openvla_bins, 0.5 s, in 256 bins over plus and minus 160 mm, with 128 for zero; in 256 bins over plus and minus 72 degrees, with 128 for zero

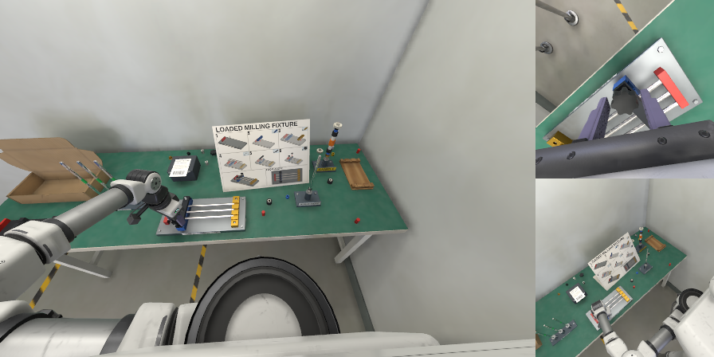R -341 153 665, 0 64 77, -91 -31 26, 46. Base. Head -3 50. Camera 695, 0 -64 -77

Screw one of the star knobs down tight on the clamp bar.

128 128 128 128 127 127 15 128 128 128 128 128
